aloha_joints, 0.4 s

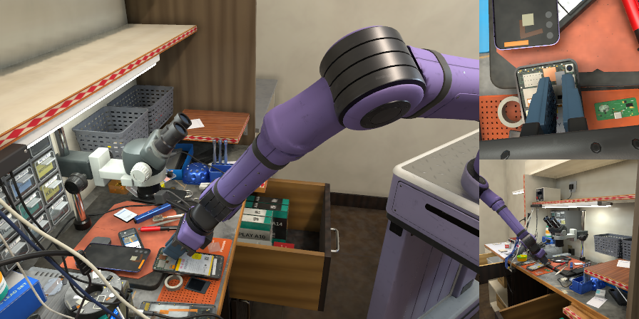R joints 4 72 -39 96 -39 -27 -107, 849 -473 45, 49 -39 -78, -62 -78 1, 11. Camera 1083 171 646, -48 -73 -48, -83 55 -1
[0.075, 1.259, -0.680, 1.683, -0.676, -0.476, -1.859, 0.11]

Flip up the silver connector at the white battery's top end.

[0.043, 1.284, -0.719, 1.699, -0.601, -0.518, -1.885, 0.08]
